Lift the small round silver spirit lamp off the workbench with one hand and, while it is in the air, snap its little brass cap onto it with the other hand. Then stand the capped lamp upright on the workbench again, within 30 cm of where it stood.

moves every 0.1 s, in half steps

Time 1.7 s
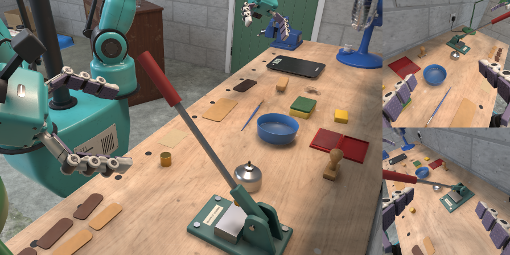C533 R476564342578548541525537410116e393503412 L558573489497540408408463487116e467507520

R497498500 L497496500
R497502500 L497502500
R497514500e501518499 L497514500e503518500
R499532501e501536499 L499534501e503536500
R499552501e501552496 L499552501e504552501
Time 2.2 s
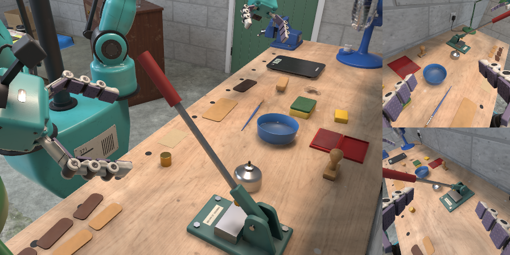C533 R476567342578548541525537410116e393505412 L558576489497540408408463487116e467509520

R499562501e503558494 L499560501e507558502
R499560501e501558496 L499560501e506558500
R497558500e501556496 L497556500e504558501
R497552500e501556499 L497552500e503556500
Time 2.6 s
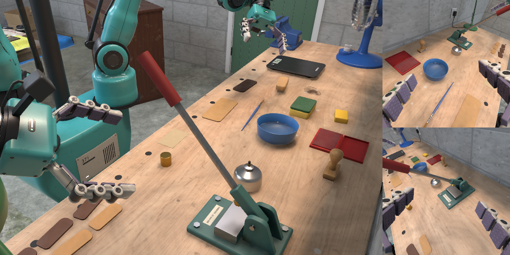C533 R475576343578547541525537410116e393514411 L558586490497540408408463487116e468518520

R499554496e501556499 L499550496e500556500
R503546489e500554503 L502540490e496552499
R504506485 L504500485e501500501
R503508486 L504508487
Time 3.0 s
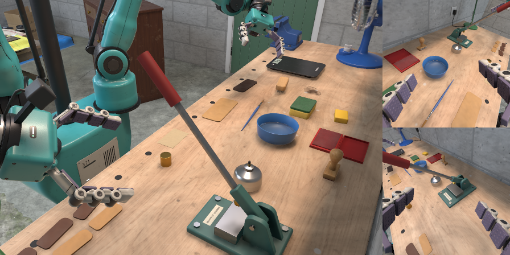C533 R474579344578547541525536410116e393518411 L557589491497540408408463487116e467522520

R506510489
hold
hold
R504504490 L503500489
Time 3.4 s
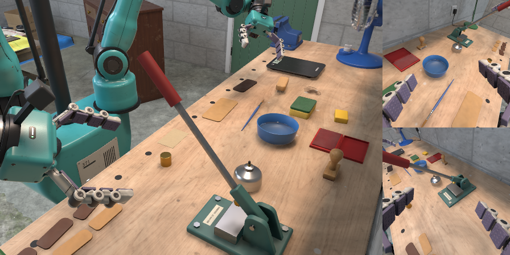C533 R474579344578548541525536410116e393519411 L557590491497540408408463487116e468522520

R504500496
R504496501
R503492506
R501492507
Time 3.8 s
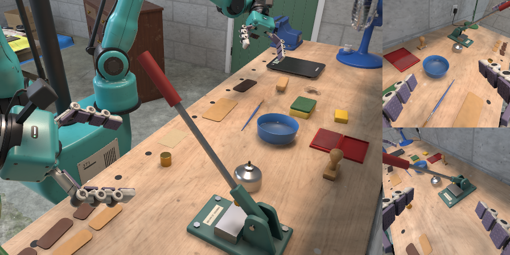C533 R475579344578548541525537410116e393518412 L558590489497540408408463487116e468522520

hold
hold
R493494507
R497496503500500500460 L496496501
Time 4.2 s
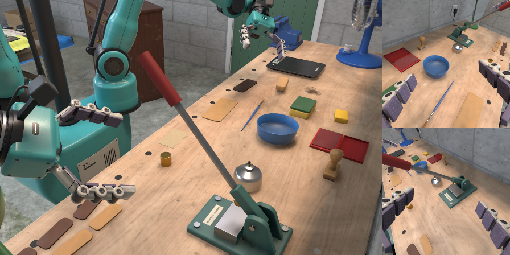C533 R475578345578548541525537410116e392518414 L558590489497540408408463487116e468522520

R497506511497500500460 L490500487501500499500
R497514528494500500460 L481504466503498494500
R493528554492498500463 L466508436506498492500
R489540578486498500500 L450510412509496489500
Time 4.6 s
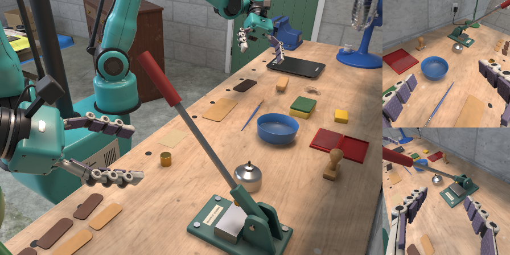C533 R475581350577549540525534409072e391517417 L555591483499542409407466485116e465521518

R486550595484498501500 L441512393512496486500
R486556603482500501500 L435516384513494485500
R486558609482498501500 L435518382512494483500
R486560609480498500500 L437518380512494483500
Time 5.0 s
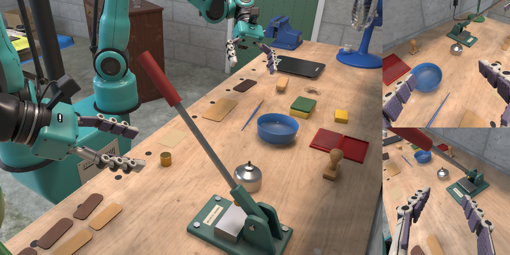C533 R473591366577553535526525407066e387515430 L545594464505548412405475481116e452517512

R486562609480498503500 L437522380512494483500
R484562607480498503500 L438524379512496483500
R484562607480498503500 L441532382512496483500
R484564607480498500500 L445536380512494483500
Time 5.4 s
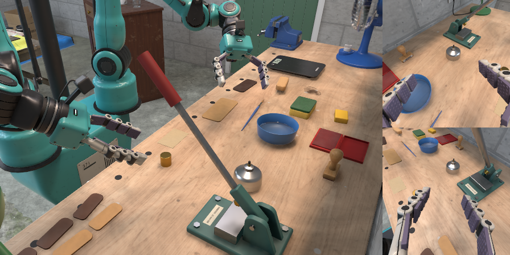C533 R471600381576557530526515405066e381515444 L537598447511552416404484477116e440515509

R486566606482498501500 L451546383512494483500
R486568606482498501500 L458554385512494483500
R486568603482498501500 L468568392512496483500
R486568597483498500500 L482582401510496485500
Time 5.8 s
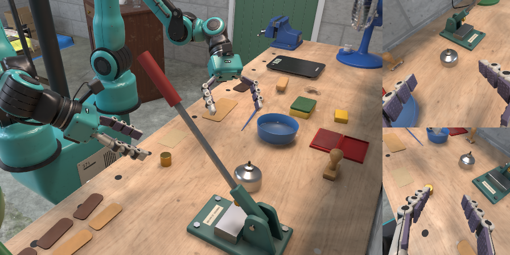C533 R469613401576560524527504404066e372518454 L530609426519557420404496473116e438515508

R486562586489500500500 L493584418509496489500
R489552569 L502580436
R491536551497500500500 L505562456
R494524534 L505542473
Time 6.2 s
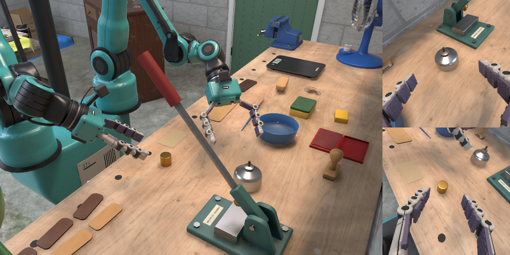C533 R468621411576561521527500404066e367519455 L530622415523558422404500472116e451517501

R495512521 L502522487
hold
L499502499
hold
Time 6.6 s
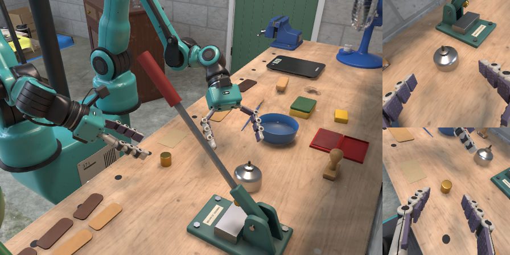C533 R467622413576561521527500404066e366519455 L530624414523559422404500472116e454518498

hold
hold
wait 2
R499496501 L497494503
R499494501
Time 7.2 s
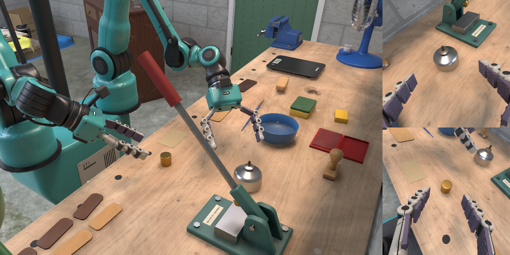C533 R468622413576561521527500404066e366519455 L530624414523559422404500472116e454518498

hold
R496496501
hold
hold
hold
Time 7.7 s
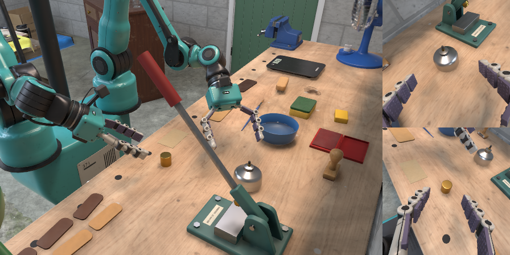C533 R467622413576561521527500404066e366519455 L530623414523559422404500472116e454518499

R516512502 L504510485
R534526503 L512524466
R555544505 L521542441
R566554508 L525552428
